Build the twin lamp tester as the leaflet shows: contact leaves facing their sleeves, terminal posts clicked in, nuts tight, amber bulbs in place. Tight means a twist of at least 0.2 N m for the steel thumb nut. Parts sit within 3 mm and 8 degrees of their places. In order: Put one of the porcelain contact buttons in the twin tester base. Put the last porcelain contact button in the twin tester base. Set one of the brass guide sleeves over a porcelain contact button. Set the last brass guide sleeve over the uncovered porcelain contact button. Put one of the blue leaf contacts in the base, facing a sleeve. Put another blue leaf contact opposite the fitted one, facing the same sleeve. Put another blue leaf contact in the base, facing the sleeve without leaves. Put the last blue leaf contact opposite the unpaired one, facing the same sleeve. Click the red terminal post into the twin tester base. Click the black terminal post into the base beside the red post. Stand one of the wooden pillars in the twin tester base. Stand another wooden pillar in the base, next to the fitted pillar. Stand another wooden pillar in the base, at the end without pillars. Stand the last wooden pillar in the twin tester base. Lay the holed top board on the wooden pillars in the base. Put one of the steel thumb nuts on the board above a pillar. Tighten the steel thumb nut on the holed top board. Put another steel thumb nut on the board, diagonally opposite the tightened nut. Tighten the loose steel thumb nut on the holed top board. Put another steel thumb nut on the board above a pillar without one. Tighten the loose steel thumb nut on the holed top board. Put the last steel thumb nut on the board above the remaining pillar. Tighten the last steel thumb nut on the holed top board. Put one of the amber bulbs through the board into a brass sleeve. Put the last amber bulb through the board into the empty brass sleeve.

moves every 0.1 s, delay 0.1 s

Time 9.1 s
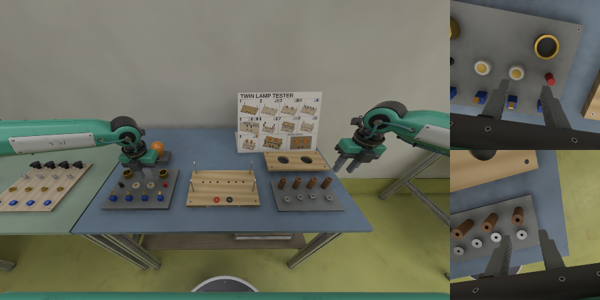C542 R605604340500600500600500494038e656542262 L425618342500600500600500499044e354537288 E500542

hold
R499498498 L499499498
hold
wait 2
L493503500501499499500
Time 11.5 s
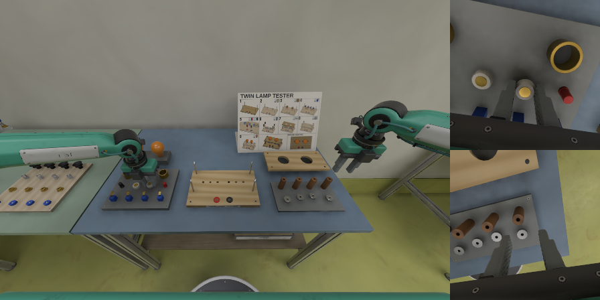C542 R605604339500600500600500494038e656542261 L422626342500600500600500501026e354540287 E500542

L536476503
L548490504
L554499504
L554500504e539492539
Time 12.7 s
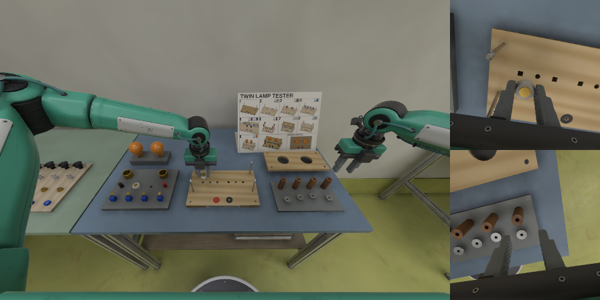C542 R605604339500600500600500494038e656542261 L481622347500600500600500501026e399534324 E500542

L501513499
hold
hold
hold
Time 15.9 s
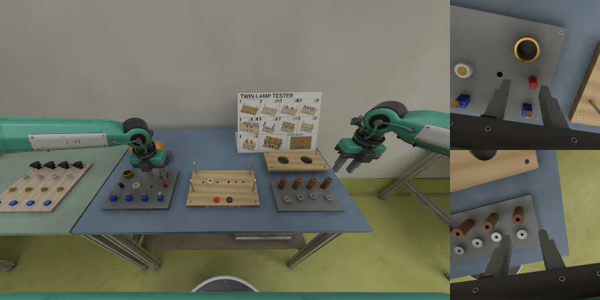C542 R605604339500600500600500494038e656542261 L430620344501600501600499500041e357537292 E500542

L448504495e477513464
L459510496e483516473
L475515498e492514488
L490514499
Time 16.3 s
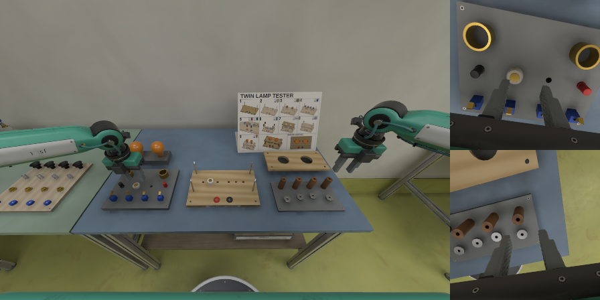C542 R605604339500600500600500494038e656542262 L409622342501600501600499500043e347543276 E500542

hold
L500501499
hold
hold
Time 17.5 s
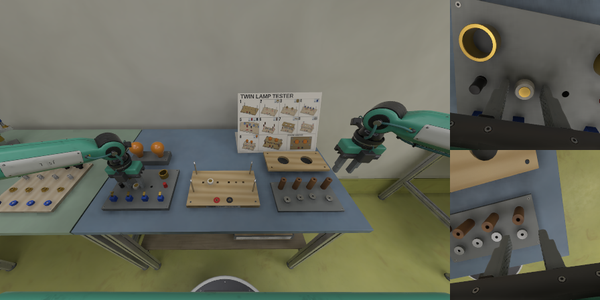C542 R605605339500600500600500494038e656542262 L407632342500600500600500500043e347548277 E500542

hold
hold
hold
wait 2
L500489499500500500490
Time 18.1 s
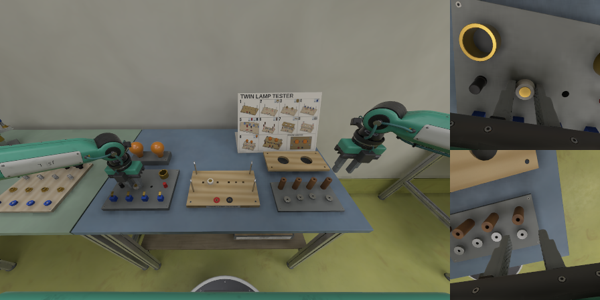C542 R605605339500600500600500494038e656542262 L407632342500600500600500500026e346548277 E500542

L502477499
L512468500
L526467500
L541478502e518483529
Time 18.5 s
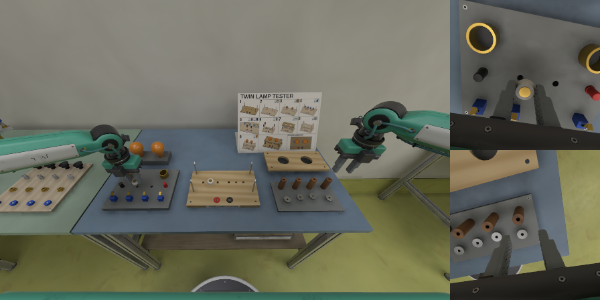C542 R605604339500600500600500494038e656542262 L412621342500600501600500501026e348545278 E500542

L551492502e526483539
L557500502
L557502502
L557502502
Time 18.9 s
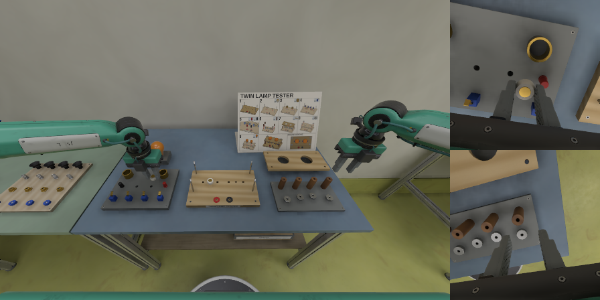C542 R605604339500600500600500494038e656542262 L431619343500600500600500501026e356539290 E500542

L557502502
L557502502e543494540
L556502502e545493537
L556501502
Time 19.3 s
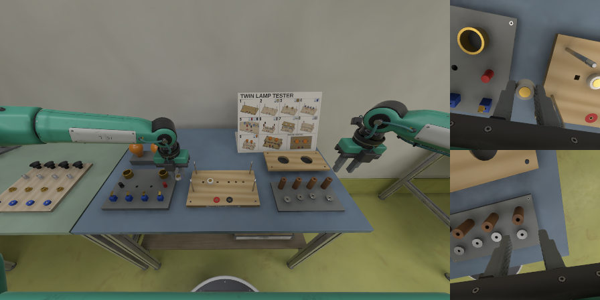C542 R605604339500600500600500494038e656542261 L458620345500600500600500501026e376536311 E500542

L556502502
L556502502
L556502503
L556501502e553502523
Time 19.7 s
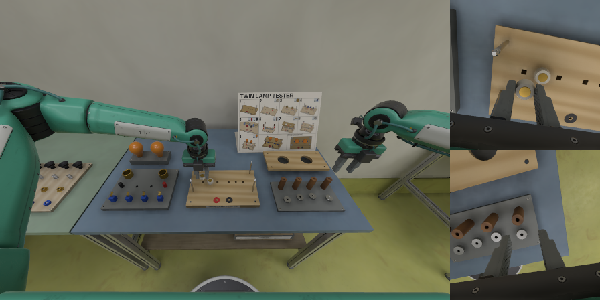C542 R605604339500600500600500494038e656542261 L479621346500600500600500501026e391537321 E500542

L556502502e554502520
L555502502
L552504502
L537509501
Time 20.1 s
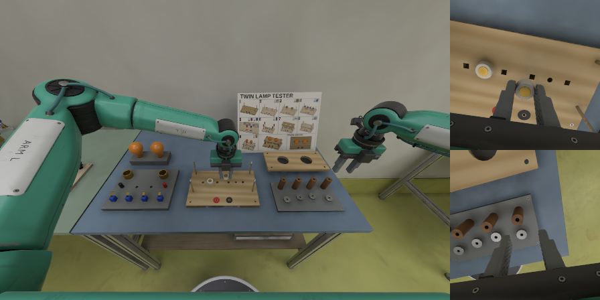C542 R605605339500600500600500494038e656542261 L502623347500600500600500501026e413538329 E500542

L520513501
L506509500
L500503499
hold
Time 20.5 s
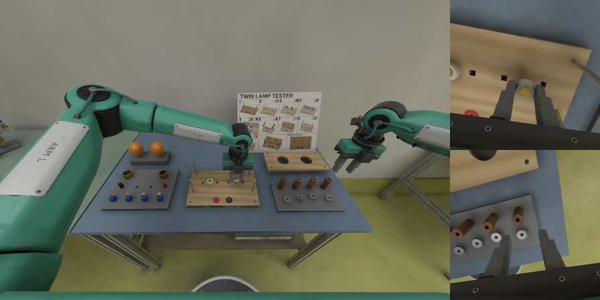C542 R604605339500600500600500494038e655542261 L510627347500600500600500500026e424542332 E500542

hold
L498503499
L498506500
L498508500
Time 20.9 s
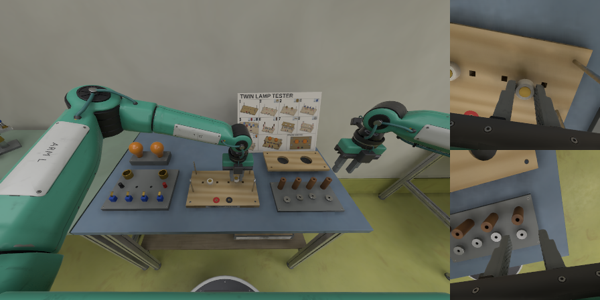C542 R605605339500600500600500494038e655542261 L510628348500600500600500500026e423542332 E500542

L499507499
L499508499501500500500
L499508499
L499505499
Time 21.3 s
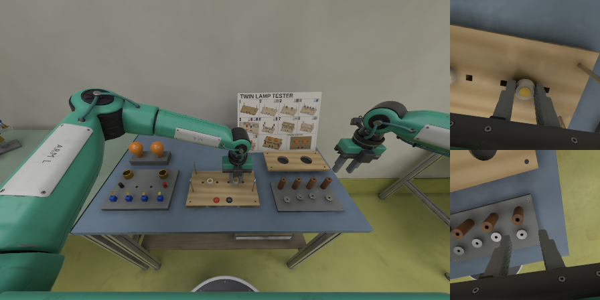C542 R605605339500600500600500494038e655542261 L510632348500600501600500501026e424544332 E500542

hold
hold
L499501499500500500514
hold
hold
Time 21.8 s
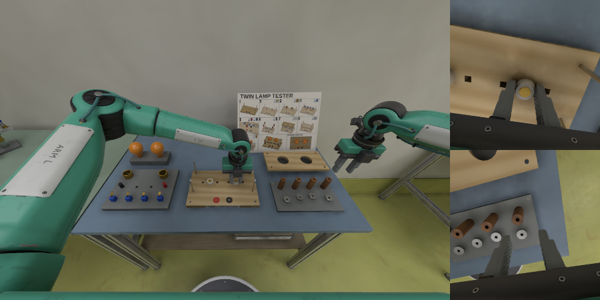C542 R605605339500600500600500494038e656542261 L510633348500600501600500501040e424545332 E500542

hold
L499494499
L499483499
L491472500e491483496
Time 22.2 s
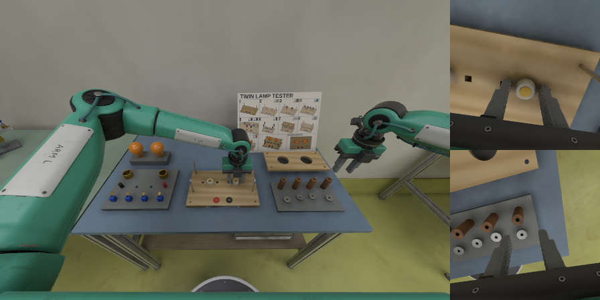C542 R605605339500600500600500494038e655542261 L510630348500600501600500501040e423544332 E500542

L478465501e479480493
L463467503500500500503e464480489
L452475504
L446483505499500500503
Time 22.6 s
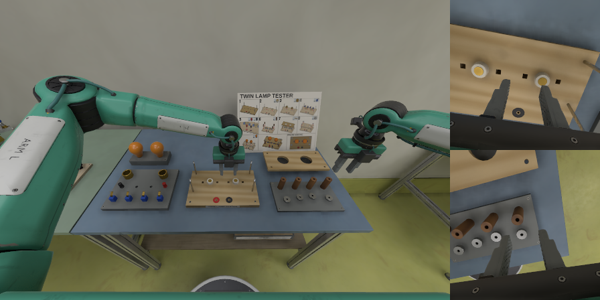C542 R604604339500600500600500494038e655542261 L499618349500600502600500500043e415537329 E500542

L445487505
L445487505
L445486504e456494477
L445486504500500501503e458494475
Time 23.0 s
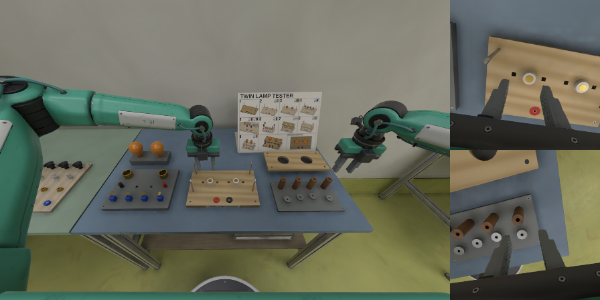C542 R605604339500600500600500494038e656542261 L474612351500600501600500500044e390534319 E500542

L445486504e460497474
L445487504e461501473
L445487505e463501471
L445492505500500500503e466504471
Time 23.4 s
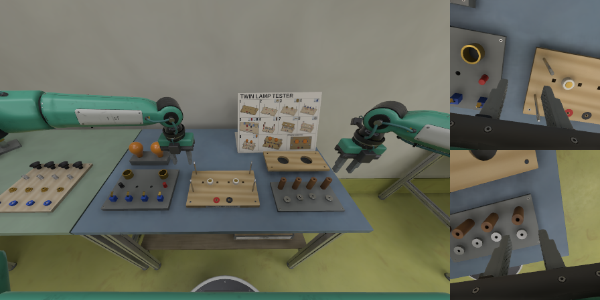C542 R605604339500600500600500494038e656542261 L451606353500600501600500500047e373533307 E500542

L446500505e469508473
L454515504
L467533502
L481540501
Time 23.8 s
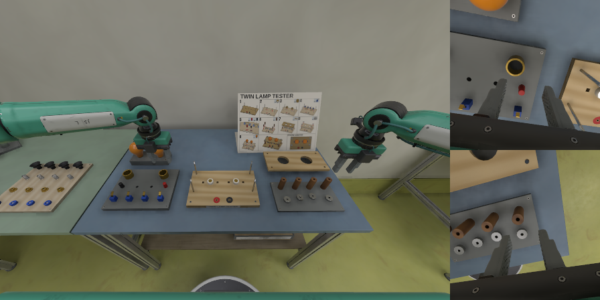C542 R605605339500600500600500494038e656542262 L433613355500600501600500500050e362538298 E500542

L493534500
L499521499500500500503
hold
hold
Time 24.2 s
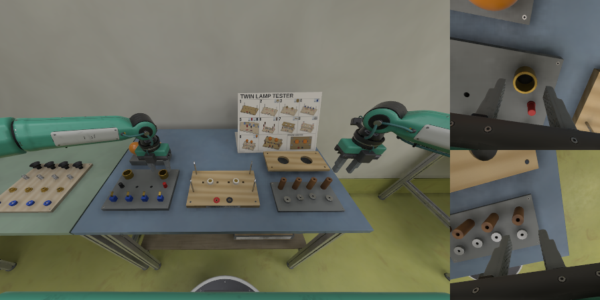C542 R605605339500600500600500494038e656542261 L431623355500600500600500500053e361543299 E500542

L500499499
hold
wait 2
L499507499
L499515500e504504505
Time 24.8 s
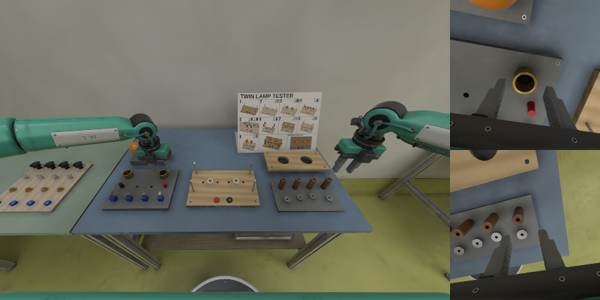C542 R605605339500600500600500494038e656542261 L431623355500600500600500500053e361543299 E500542

L499519500
L500515500
L500508498
L500502499
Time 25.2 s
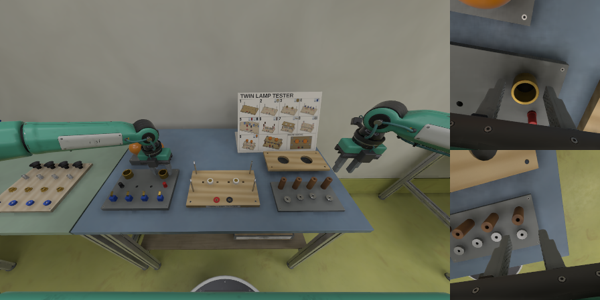C542 R605604339500600500600500494038e656542261 L431630356500600500600500500053e362545300 E500542

hold
L499499499500500500475
L499499499
hold
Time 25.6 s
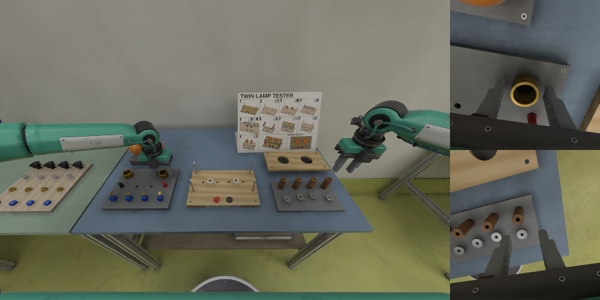C542 R605604339500600500600500494038e656542261 L431630356500600500600500500045e362545300 E500542

hold
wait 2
L505491499500500500490
L513483497
L530483494
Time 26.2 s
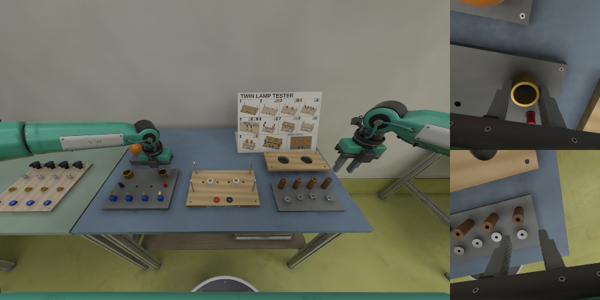C542 R605604339500600500600500494038e656542261 L433627355500600500600500500036e363544301 E500542

L545488491e526491524
L555492490e534492530
L556493491e538492530
L556495490
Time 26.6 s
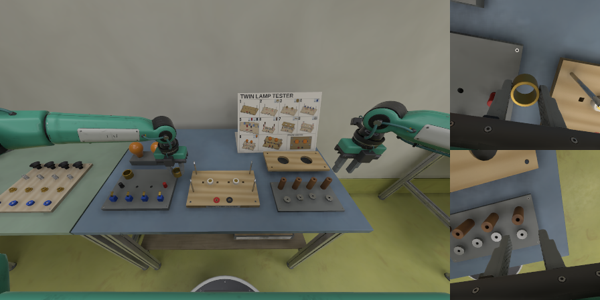C542 R605605339500600500600500494038e656542261 L451624352499600500600501500036e371541308 E500542

L556494490
L555495489
L552497490
L537504493e534501517
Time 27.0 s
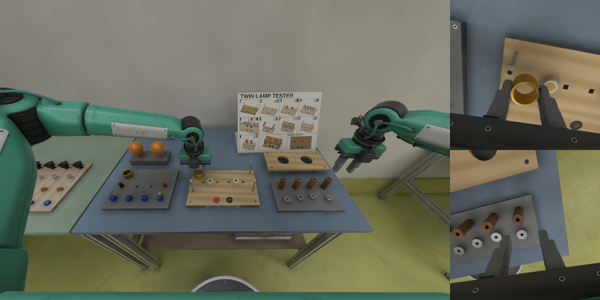C542 R605604339500600500600500494038e656542261 L474622349499600500600501500036e388539320 E500542

L521510496
L507508498
hold
L498499499501500500500
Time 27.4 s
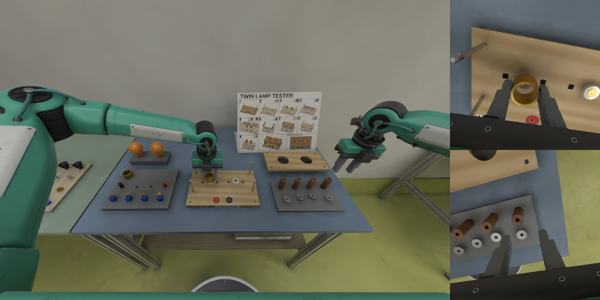C542 R605605339500600500600500494038e656542261 L483625347500600500600500500036e398540325 E500542

hold
hold
L499503499
L499507499
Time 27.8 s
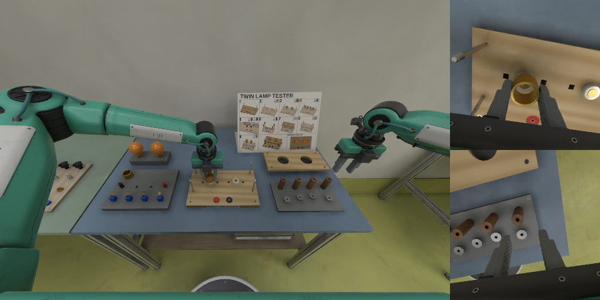C542 R605605339500600500600500494038e656542261 L482625347500600501600500500036e398540325 E500542

L499508499
L499507499
L499507499
L499508499
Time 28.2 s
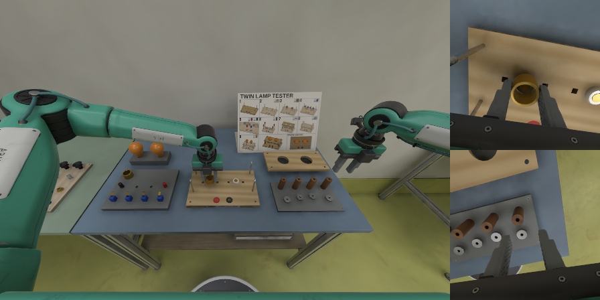C542 R605605339500600500600500494038e656542261 L482629347500600501600500500036e398542325 E500542

hold
L499501499
hold
hold
L499501499500500500513
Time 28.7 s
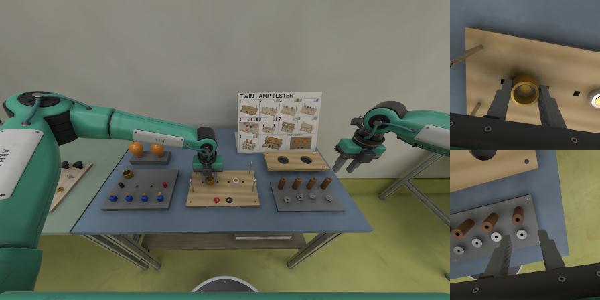C542 R605605339500600500600500494038e656542261 L482630347500600501600500500036e398543325 E500542

hold
hold
hold
L499493499
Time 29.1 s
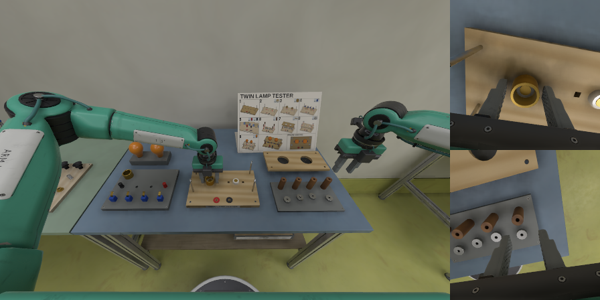C542 R605605339500600500600500494038e656542261 L482631347500600501600500500049e398543325 E500542

L499483499
L498470499
L495457499
L485453500500499500500e485476487
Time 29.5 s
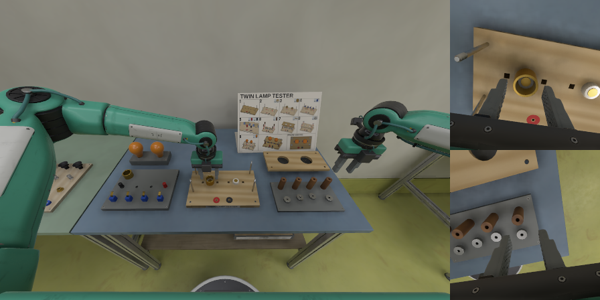C542 R605605339500600500600500494038e656542261 L482620347500600501600500500049e396538323 E500542

L471457502e473479481
L458471503e465490478
L449486504e459499475
L444499504e460505474
